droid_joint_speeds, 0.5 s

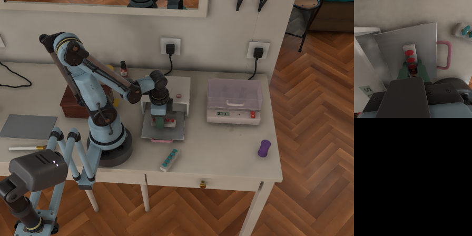R joints -33 -9 147 0 90 33, 169 108 784, 0 0 -100, 0 -100 0, 25. Camera 277 -669 1736, -4 64 -77, 100 7 0

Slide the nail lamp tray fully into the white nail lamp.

[0.00, 0.02, 0.02, 0.00, 0.00, 0.00, 0.53]
